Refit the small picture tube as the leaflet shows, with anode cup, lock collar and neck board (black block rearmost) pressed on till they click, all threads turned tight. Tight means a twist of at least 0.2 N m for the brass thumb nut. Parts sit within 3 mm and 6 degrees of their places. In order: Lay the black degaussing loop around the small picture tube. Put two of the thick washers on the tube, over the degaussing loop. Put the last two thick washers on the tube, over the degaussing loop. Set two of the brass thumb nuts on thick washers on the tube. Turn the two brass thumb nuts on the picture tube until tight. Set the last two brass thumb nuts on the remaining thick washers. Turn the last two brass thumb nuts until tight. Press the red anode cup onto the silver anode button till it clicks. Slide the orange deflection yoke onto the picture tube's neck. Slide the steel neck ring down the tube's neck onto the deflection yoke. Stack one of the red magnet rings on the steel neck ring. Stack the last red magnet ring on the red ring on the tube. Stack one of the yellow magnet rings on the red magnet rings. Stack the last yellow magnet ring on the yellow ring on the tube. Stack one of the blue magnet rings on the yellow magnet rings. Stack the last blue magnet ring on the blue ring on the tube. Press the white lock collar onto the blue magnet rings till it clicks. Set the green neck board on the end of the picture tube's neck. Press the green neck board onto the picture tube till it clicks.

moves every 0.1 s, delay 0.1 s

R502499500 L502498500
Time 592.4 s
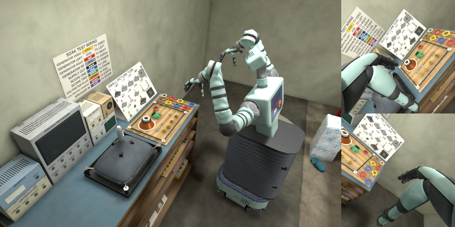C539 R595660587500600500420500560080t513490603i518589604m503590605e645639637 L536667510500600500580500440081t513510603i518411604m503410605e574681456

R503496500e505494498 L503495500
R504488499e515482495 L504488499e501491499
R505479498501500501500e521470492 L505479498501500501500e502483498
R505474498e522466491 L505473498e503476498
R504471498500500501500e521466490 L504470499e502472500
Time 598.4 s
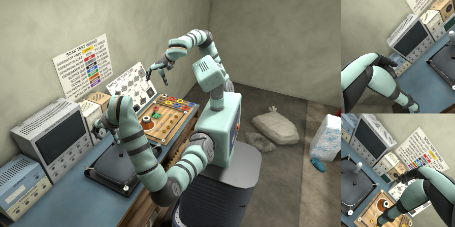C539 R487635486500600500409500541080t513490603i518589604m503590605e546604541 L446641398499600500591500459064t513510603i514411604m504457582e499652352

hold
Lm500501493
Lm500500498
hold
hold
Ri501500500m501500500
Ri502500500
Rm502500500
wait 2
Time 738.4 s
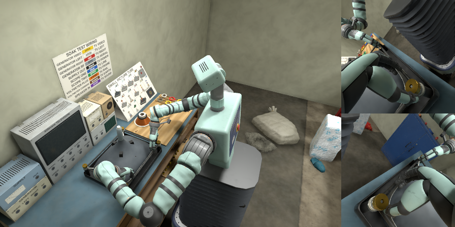C539 R480745485500600500474500403051t511507605i520571606m506570606e530725559 L447744423500600500440500420056t516498604i520430605m505429605e485703360

R518498497t505501500 L506498490t499498500
R516498490t507502500 L511498491t502501500
R514498488t509506501 L511498492t504502500
R512498500t507510501e506504502 L510499493
R507499516t502507500 L509499493
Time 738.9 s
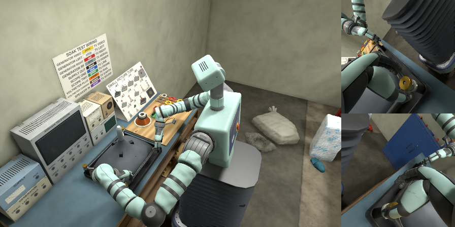C539 R488744483500600500474500403052t514506605i520571606m506570606e533727561 L448744418500600500440500420050t512491604i520430605m505429605e489701356

R489499521t499501500 L510498495
R471499515t497499500 L511498496
R474498498 L512499505
R489499483 L513499515
R503499486e496504489 L504498513
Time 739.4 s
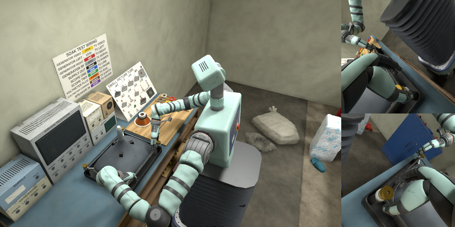C539 R480745488500600500474500403049t513509605i520571606m506570606e530724560 L454744418500600500440500420050t513492604i520430605m505429605e492700354

R512498497 L492498506
R514498501 L490498504
R511498500t506501500 L493498504t494502500
R507498498t510502501 L495498503t490503500
Rt512505501 Lt486504500
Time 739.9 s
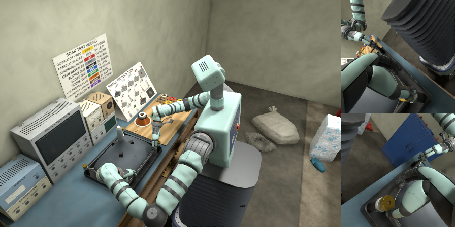C539 R483745486500600500474500403054t505504604i520571606m506570606e531726561 L451744421500600500440500420048t524490604i520430605m505429605e489701357

Rt513507501 Lt484504500
R502499499t513510501 Lt482504500
Rt511512500 Lt480504499
R503499499t508514500 Lt479504499
R505499499t505515500 Lt477504498
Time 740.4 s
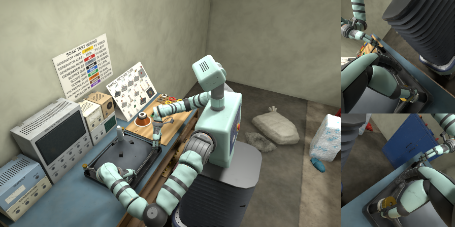C539 R484745486500600500474500403057t516501604i520571606m506570606e532726561 L451744421500600500440500420049t523491605i520430605m505429605e489701357

R507499497t502515500 Lt478505498
R509499492t500514499 Lt477505498
R509499495t497509499 Lt475505497
R509499510t495498500 Lt474504497
R501499521t494493501 Lt472504496
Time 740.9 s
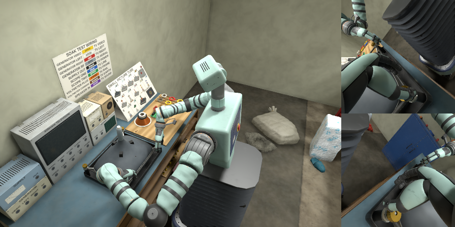C539 R488744484500600500474500403041t518517604i520571606m506570606e534727562 L451744420500600500441500419050t520492605i520430605m505429605e489701357

R480499520t495491501e498496503 Lt472503496
R469500509
R477500491 Lt472501495
R492499484
R506499493 Lt480494496
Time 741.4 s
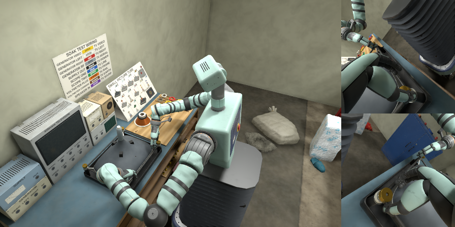C539 R480745488500600500474500403049t513509605i520571606m506570606e530725561 L451744420500600500441500419057t510499604i520430605m505429605e489701357

R516498501 Lt505496502
R519497500 Lt518497504
R518498495t505500500 Lt519498504
R516498489t510502501 Lt511498502
R514498491t514505501 Lt513498502
